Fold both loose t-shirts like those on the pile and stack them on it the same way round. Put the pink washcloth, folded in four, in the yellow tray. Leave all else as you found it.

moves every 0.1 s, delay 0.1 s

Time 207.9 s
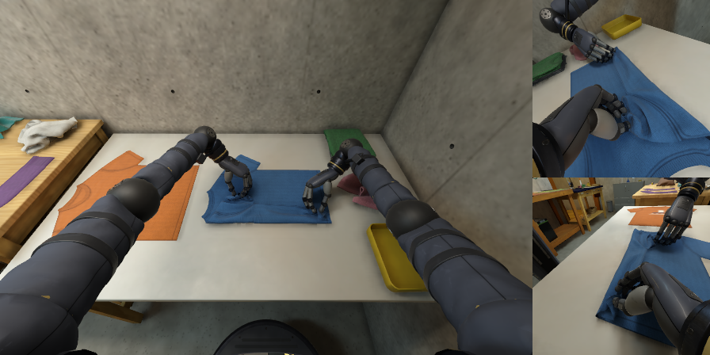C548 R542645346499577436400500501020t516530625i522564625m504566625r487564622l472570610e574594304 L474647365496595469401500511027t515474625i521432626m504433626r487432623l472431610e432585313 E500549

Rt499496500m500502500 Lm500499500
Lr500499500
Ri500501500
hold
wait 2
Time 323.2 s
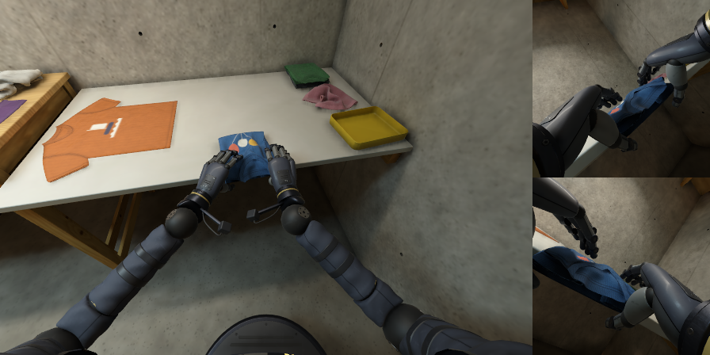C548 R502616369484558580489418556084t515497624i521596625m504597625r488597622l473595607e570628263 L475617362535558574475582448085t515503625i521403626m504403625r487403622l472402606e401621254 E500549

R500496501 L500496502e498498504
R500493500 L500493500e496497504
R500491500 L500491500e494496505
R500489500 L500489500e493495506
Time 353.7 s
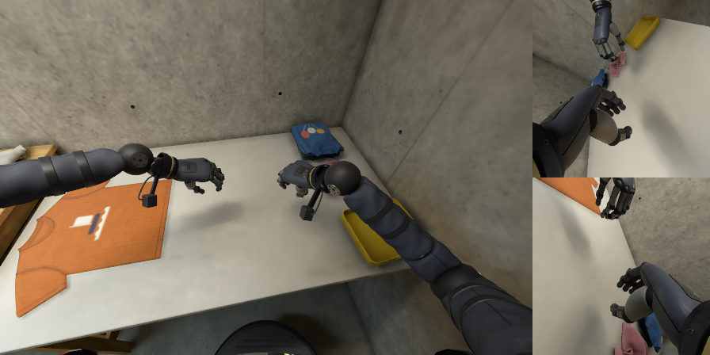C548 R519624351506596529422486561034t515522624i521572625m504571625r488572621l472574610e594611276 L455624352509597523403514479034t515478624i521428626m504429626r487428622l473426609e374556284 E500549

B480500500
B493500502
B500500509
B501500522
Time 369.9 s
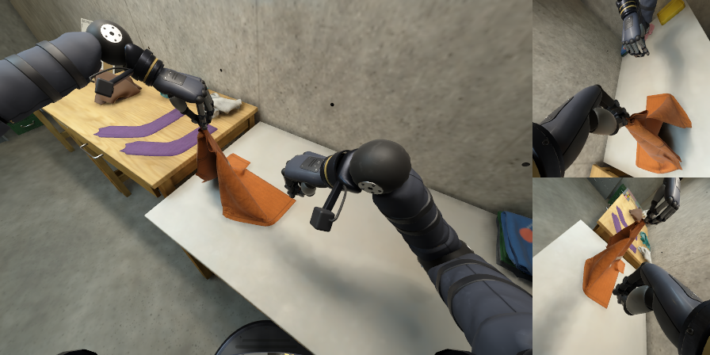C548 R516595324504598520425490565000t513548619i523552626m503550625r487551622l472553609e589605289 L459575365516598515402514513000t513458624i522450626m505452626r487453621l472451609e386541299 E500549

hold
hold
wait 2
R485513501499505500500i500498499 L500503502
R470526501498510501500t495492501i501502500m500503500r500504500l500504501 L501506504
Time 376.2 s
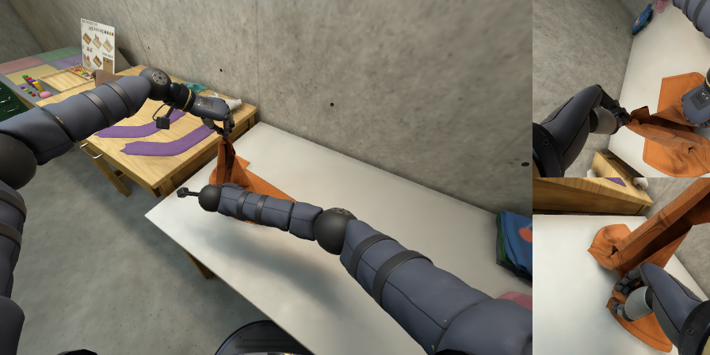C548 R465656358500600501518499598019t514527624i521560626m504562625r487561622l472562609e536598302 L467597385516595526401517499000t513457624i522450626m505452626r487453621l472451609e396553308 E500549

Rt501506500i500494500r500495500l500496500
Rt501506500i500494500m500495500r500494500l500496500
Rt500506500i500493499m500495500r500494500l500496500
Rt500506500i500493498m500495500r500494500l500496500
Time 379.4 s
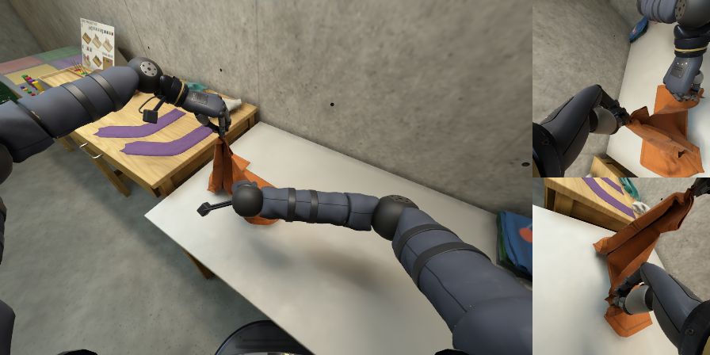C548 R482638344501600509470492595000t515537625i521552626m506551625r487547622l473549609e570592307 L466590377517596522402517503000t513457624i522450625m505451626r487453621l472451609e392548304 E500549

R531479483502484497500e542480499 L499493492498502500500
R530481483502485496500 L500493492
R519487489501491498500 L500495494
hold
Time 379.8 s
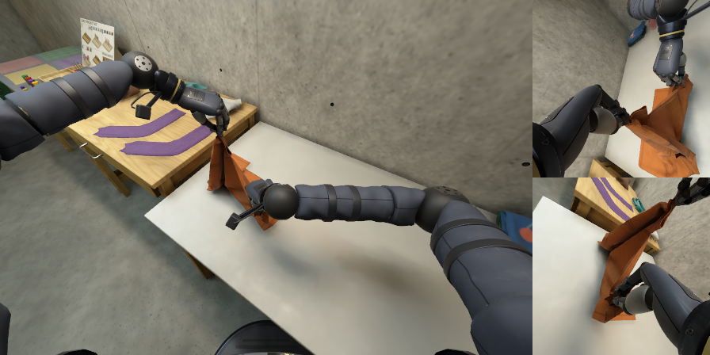C548 R494630338503599512452491587000t515537625i521552626m506551625r487547622l473549609e585585306 L466587374518596520402517505000t513457624i522450625m505451626r487453621l472451609e390547303 E500549

R500500500
hold
hold
hold
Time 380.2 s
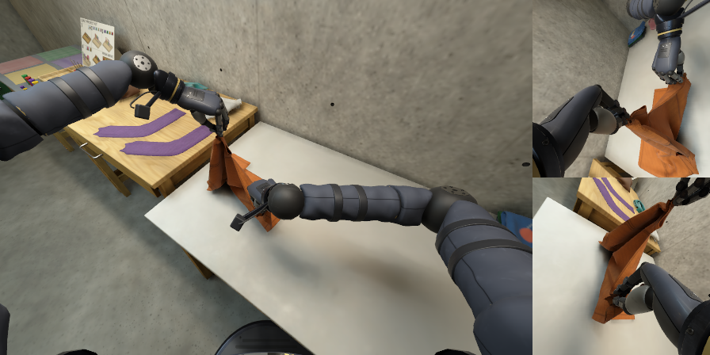C548 R494630337503599512452491587000t515537625i521552626m506551625r487547622l473549609e586585305 L466587374518596520402517505000t513457624i522450625m505451626r487453621l472451609e390547303 E500549

L501499499
L501499499
hold
hold
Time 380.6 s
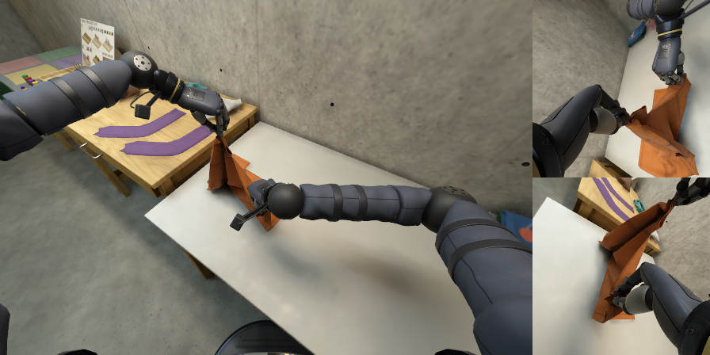C548 R494630337503599512452491587000t515537625i521552626m506551625r487547622l473549609e586585305 L466587374518596520402517505000t513457624i522450625m505451626r487453621l472451609e390547303 E500549

hold
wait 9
R507489500501496499500 L499496498
R515479500501492499500 L498491496499500499500
R518474500501491500500 L498488495499499499500
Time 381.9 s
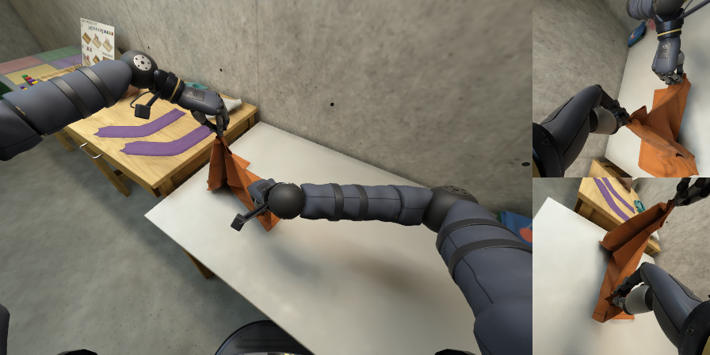C548 R496627337504599513448491585000t515537625i521552626m506551625r487547622l473549609e590581305 L466586373518596520402517505000t513458624i522450625m505451626r487453621l472451609e390546302 E500549

R518475500501492500500 L499488495
R517475500501492500500 L499488495500499499500
R517475500501491500500e523477493 L498489495499499499500
R517475500502491500500 L497490495
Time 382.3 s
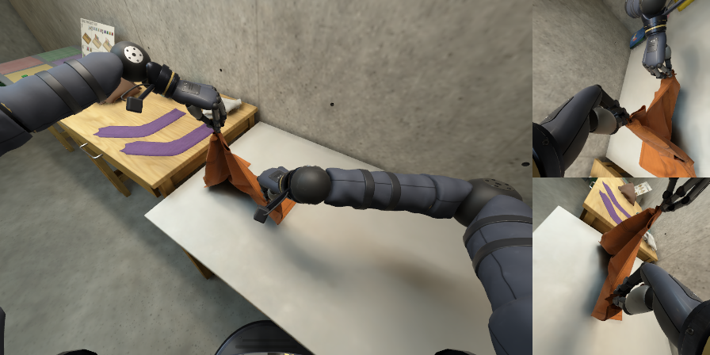C548 R503616337502599515438490578000t515537625i521552626m506551625r487547622l473549609e600573302 L465581371519596519402519503000t513458624i522450625m505451626r487453621l472451609e388544301 E500549

R518475500502492500500 L497490496499499500500
R518476500501492500500 L498489496499499499500
R518475500501491500500 L499489495
R517475500501491500500 L498489495500499499500
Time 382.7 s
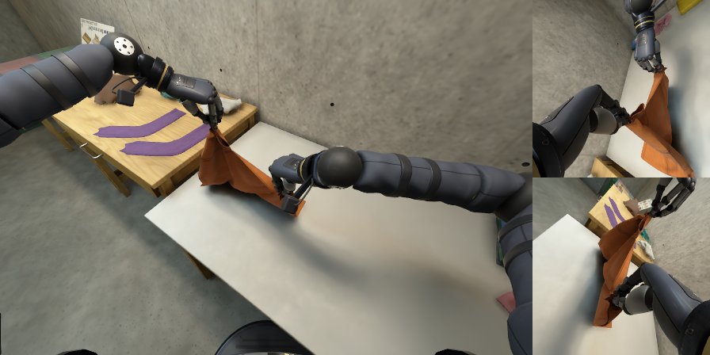C548 R511605338500598517428488569000t515537625i521552626m506551625r487547622l473549609e609565297 L464576369520596518402520501000t513457624i522450625m505451626r487453621l472451609e387543299 E500549

R517475500501492500500 L498489495
R517475500501492500500 L497489496499499500500e498492497
R516477500501492500500 L498490496499499500500
R510486500 L499493497
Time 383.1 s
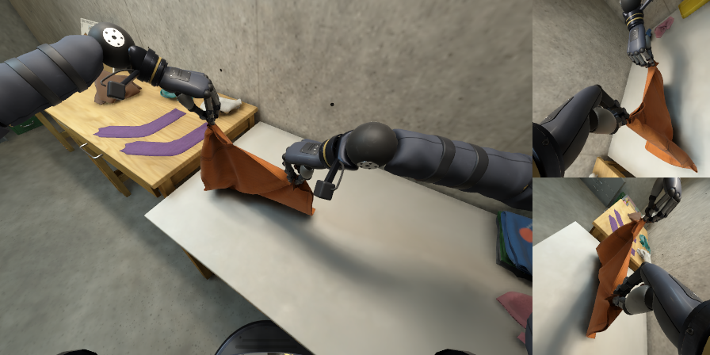C548 R518594338497598519420486559000t515537625i521552626m506551625r487547622l473549609e616559291 L463572367520596518402520500000t513457624i522450625m505451627r487453621l472451609e385540298 E500549

R504496500500498500500
hold
hold
R500500500
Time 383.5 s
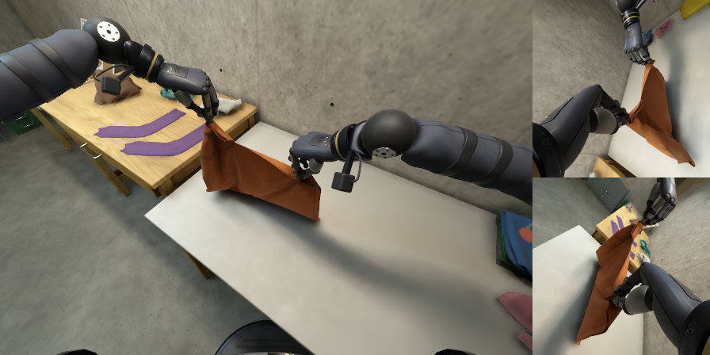C548 R520592338497598519418486556000t515537625i521552626m506551625r487547622l473549609e617558290 L463571367520596518402520500000t513457624i522451625m505450627r487453621l472451609e385540297 E500549

hold
hold
R500498500 L500499500
R500494500e500492500 L500494500e500494500
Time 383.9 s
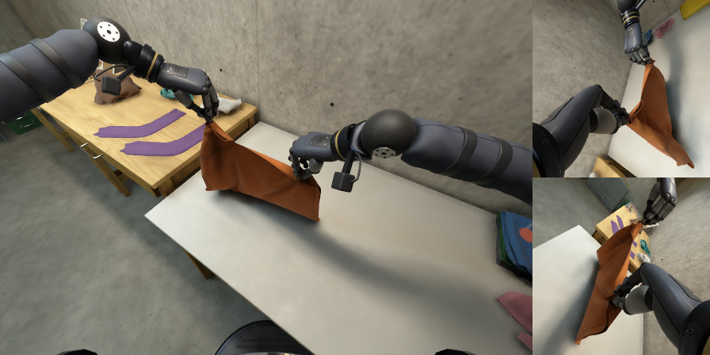C548 R520592338497598519419486556000t515537625i521552626m506551625r487547622l473549609e617558290 L463571367520596518402520500000t513457624i522451625m505450627r487453621l472451609e385540298 E500549

R500488500e500486500 L500488500e500488500
R500483499e500481500 L500482499e500482500
R500479499e500479500 L500478499e500480500
R500474499e500476500 L500473500e500477500
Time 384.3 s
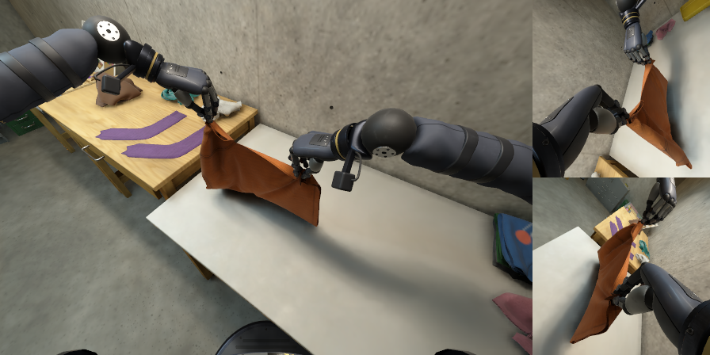C548 R520592338497598519419486556000t515537625i521552626m506551625r487547622l473549609e617556290 L463570367520596518402520500000t513457624i522451625m505450627r487453621l472451609e385539298 E500549

R500473500e500476501 L500474500e500476500
R500476500e500478500 L500477500e500477500
R500477500e500478500 L500477500e500478500
R500478500e500477500 L500477500e500478500
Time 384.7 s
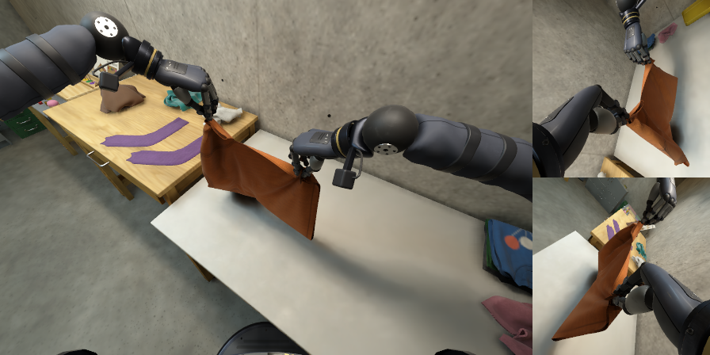C548 R520591338497598519419486556000t515537625i521552626m506551625r487547622l473549609e617556290 L463569367520596518402520500000t513457624i522451625m505450627r487453621l472451609e385539298 E500549

R500478500e500478500 L500478500e500478500
R500478499e500479500 L500479500e500478500
R500478499e500478500 L500478500e500478500
R500479500e500478500 L500478499e500479500
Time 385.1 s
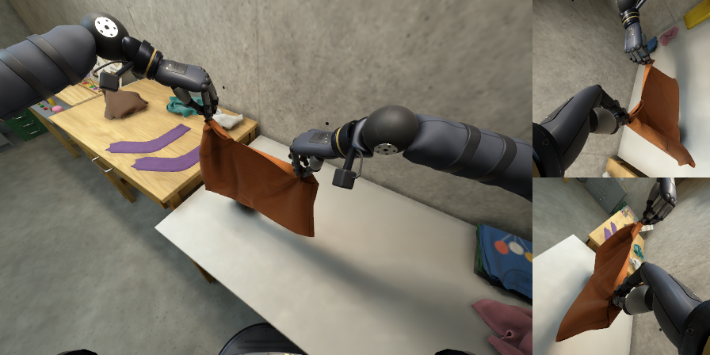C548 R520590338497598519419486556000t515537625i521552626m506551625r487547622l473549609e617556290 L463569367520596518402520500000t513457624i522451625m505450627r487453621l472451609e385539298 E500549

R500480500e500479500 L500479499e500480500
R500480500e500481500 L500480500e500480500
R500479500e500480500 L500479500e500479500
R500479500e500479500 L501480500e500479500
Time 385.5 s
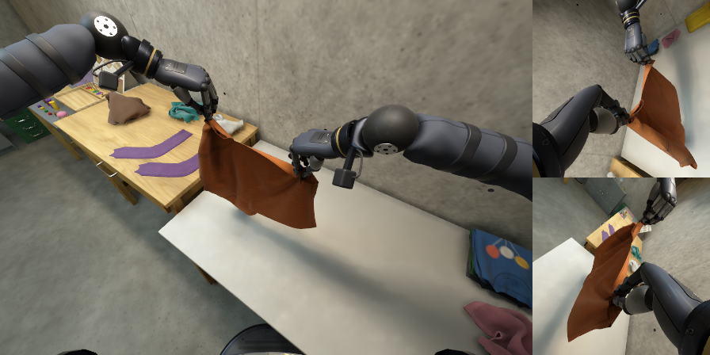C548 R520590338497598519419486556000t515537625i521552626m506551625r487547622l473549609e617556290 L463569367520596518402520500000t513457624i522451625m505450627r487453621l472451609e385538298 E500549

R500479499e500478500 L500479499e500479500
R500481499e500480500 L500481499e500481500
R500482499e500482500 L500482500e500482500
R500486500e500484499 L500486500e499483500
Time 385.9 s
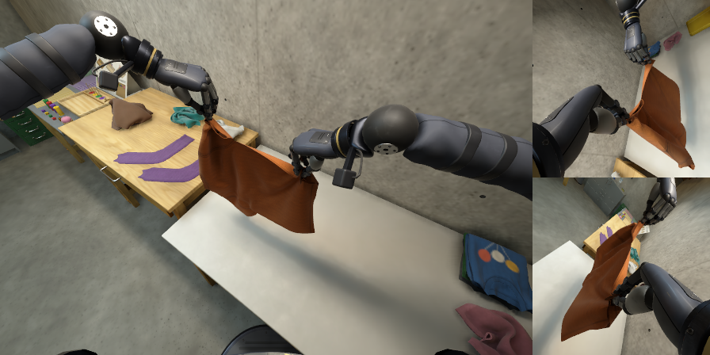C548 R520590338497598519419486556000t515537625i521552626m506551625r487547622l473549609e617555290 L463569367520596518402520500000t513457624i522451625m505450627r487453621l472451609e385538298 E500549

R500491500e500488499 L500491500e499487500
Le499494499
hold
hold
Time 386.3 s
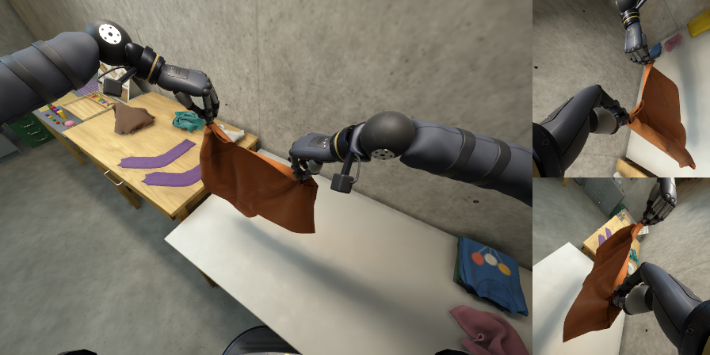C548 R520593338497598519419486556000t515537625i521552626m506551625r487547622l473549609e617558290 L463572367520596518402520500000t513457624i522451625m505450627r487453621l472451609e385541298 E500549

hold
hold
hold
B500500499
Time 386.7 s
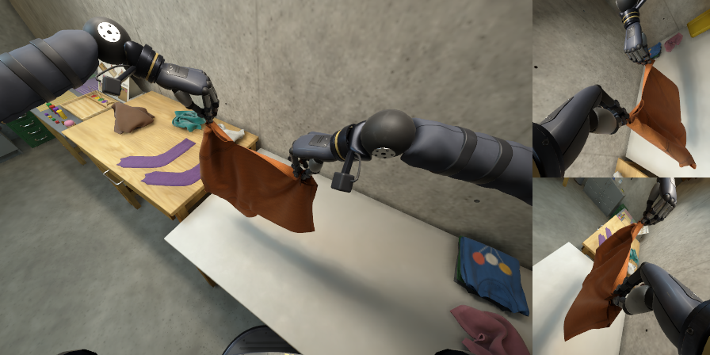C548 R520592338497598519419486556000t515537625i521552626m506551625r487547622l473549609e617558290 L463571367520596518402520500000t513457624i522451625m505450627r487453621l472451609e385540298 E500549

B500500491
B500500478
R502500500 B500500463
L504499500 B500500451
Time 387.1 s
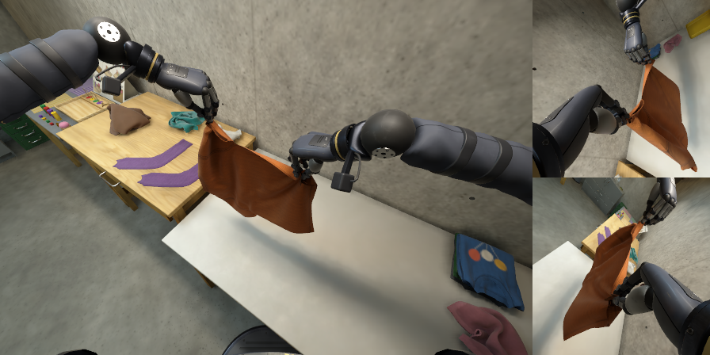C548 R520592338497598519418486556000t515537625i521552626m506551625r487547622l473549609e619558288 L463571367520596518402521500000t512457624i522451625m505450627r487453621l472451609e387540299 E500549

B500500441
R503500499 B500500434
R502499499500501500500 B500500428
L500500499 B500500425
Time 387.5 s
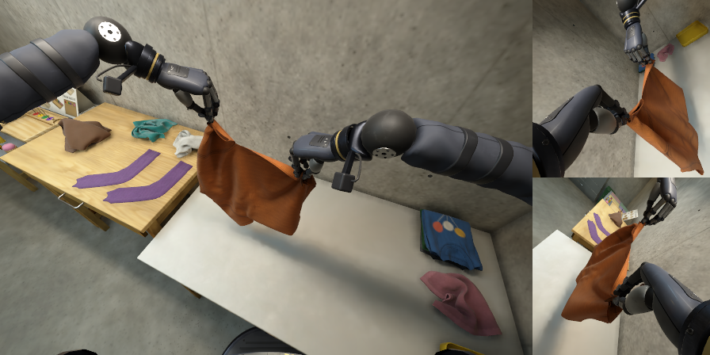C548 R520592338497598519419486556000t515537625i521552626m506551625r487547622l473549609e619558286 L463571367520596518402520500000t512456624i522451625m505450627r487453621l472451609e387540301 E500549

B500500425
B500500428
B500500433
B500500440
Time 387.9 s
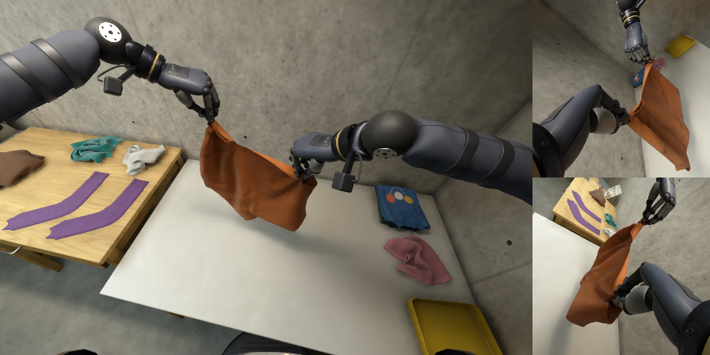C548 R520592338497598519419486557000t515537625i521552626m506551625r487547622l473549609e619558286 L463571367520596518402520500000t512456624i522451625m505450627r487453621l472451609e387540300 E500549

B500500450
R498500499 L498499499t508465480 B500500462
B500500475
R497500500 L497499500500500499500 B500500488
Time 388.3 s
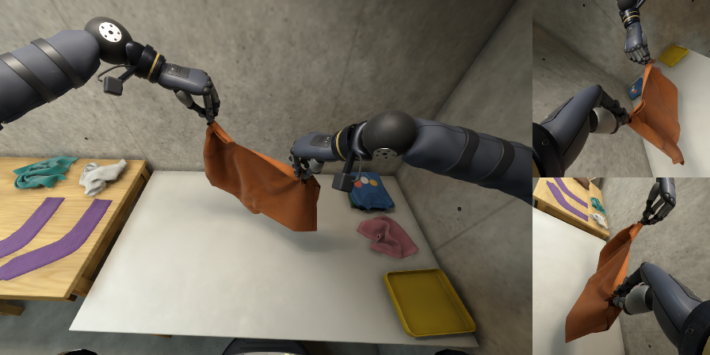C548 R520592338497598519419486557000t515537625i521552626m506551625r487547622l473549609e617558289 L463571367520596518402520500000t512456624i522451625m505450627r487453621l472451609e385540299 E500549

L496500500
L497500500
R499499500
hold
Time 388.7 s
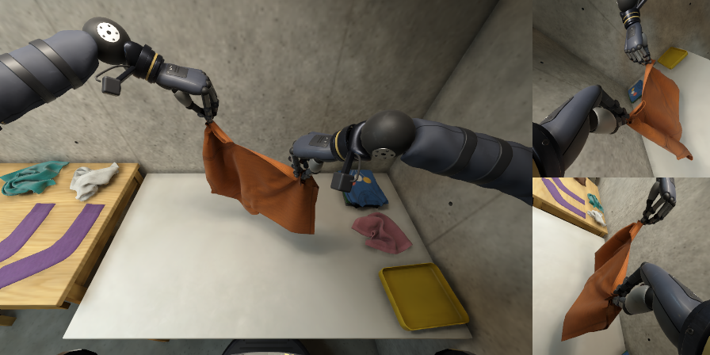C548 R520592338497598519419486557000t515537625i521552626m506551625r487547622l473549609e617558290 L463571367520596518402521500000t512456624i522451625m505450627r487453621l472451609e385540298 E500549

hold
hold
hold
hold
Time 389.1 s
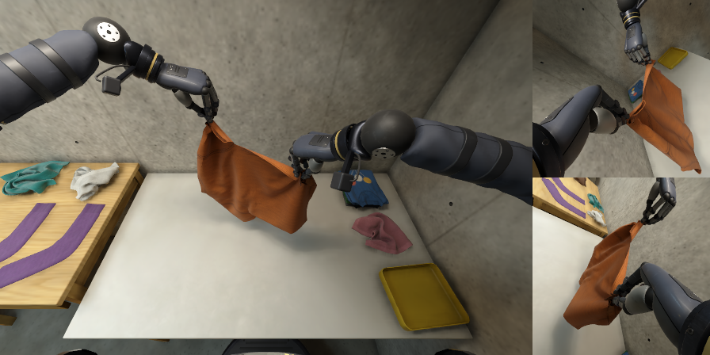C548 R520592338497598519419486557000t515537625i521552626m506551625r487547622l473549609e617558290 L463571367520596518402521500000t512456624i522451625m505450627r487453621l472451609e385540298 E500549

hold
hold
hold
hold
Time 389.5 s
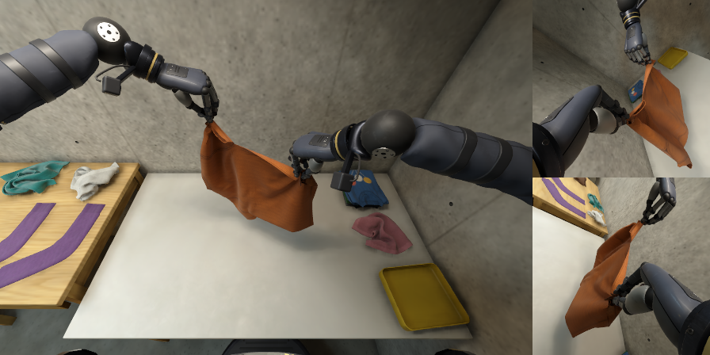C548 R520592338497598519419486557000t515537625i521552626m506551625r487547622l473549609e617558290 L463571367520596518402521500000t512456624i522451625m505450627r487453621l472451609e385540298 E500549

hold
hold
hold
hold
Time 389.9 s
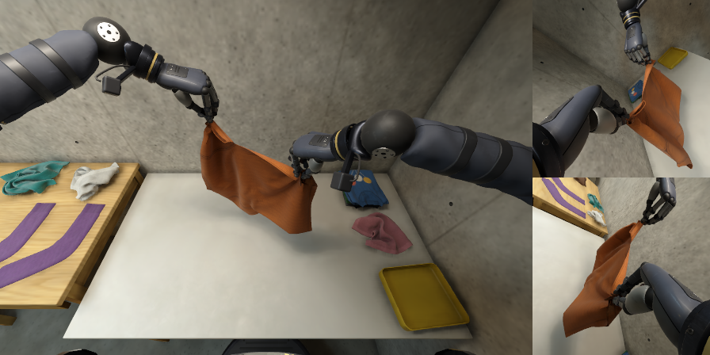C548 R520592338497598519419486557000t515537625i521552626m506551625r487547622l473549609e617558290 L463571367520596518402521500000t512456624i522451625m505450627r487453621l472451609e385540298 E500549

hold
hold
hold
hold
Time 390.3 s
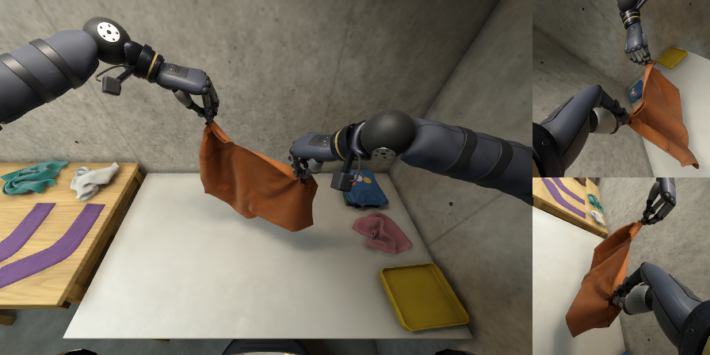C548 R520592338497598519419486557000t515537625i521552626m506551625r487547622l473549609e617558290 L463571367520596518402521500000t512456624i522451625m505450627r487453621l472451609e385540298 E500549

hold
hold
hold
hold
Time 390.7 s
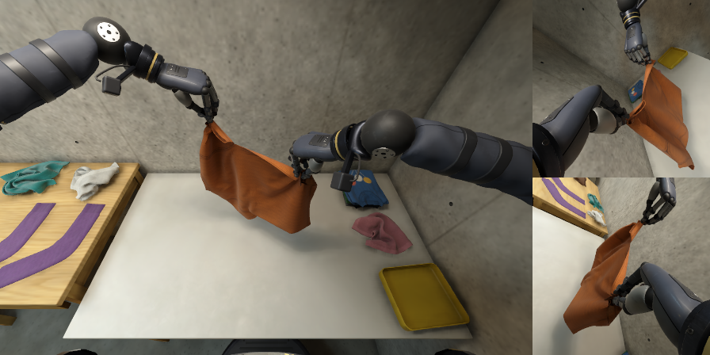C548 R520592338497598519419486557000t515537625i521552626m506551625r487547622l473549609e617558290 L463571367520596518402521500000t512456624i522451625m505450627r487453621l472451609e385540298 E500549

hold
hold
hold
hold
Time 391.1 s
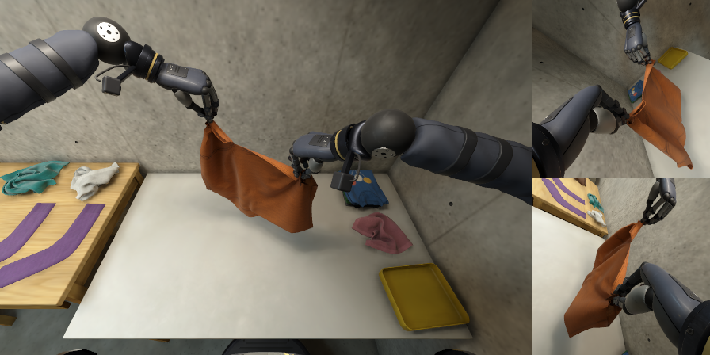C548 R520592338497598519419486557000t515537625i521552626m506551625r487547622l473549609e617558290 L463571367520596518402521500000t512456624i522451625m505450627r487453621l472451609e385540298 E500549

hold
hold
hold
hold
